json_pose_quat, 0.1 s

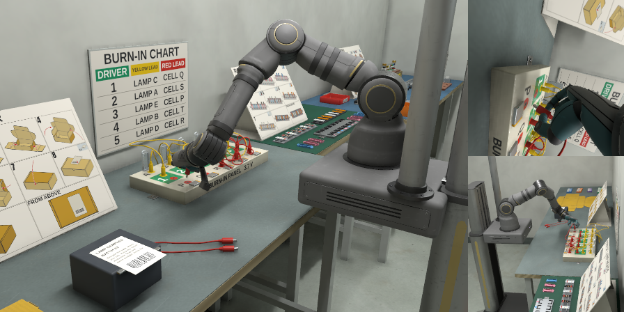R 504 161 70, 23 -77 -59, 97 25 6, 0, tips 17 32 89, 15 52 91, 5 38 53. Base. Camera -213 1069 499, 51 -80 -32, -84 -54 2
{"arm": {"position": [0.504, 0.161, 0.070], "rotation": [0.373, 0.556, 0.697, -0.258], "gripper": 0.000, "thumb": [0.017, 0.032, 0.089], "index": [0.015, 0.052, 0.091], "middle": [0.005, 0.038, 0.053]}, "base": [0.000, 0.000, 0.000]}

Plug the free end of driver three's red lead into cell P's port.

{"arm": {"position": [0.503, 0.161, 0.068], "rotation": [0.367, 0.553, 0.700, -0.265], "thumb": [0.017, 0.044, 0.082], "index": [0.017, 0.041, 0.086]}}
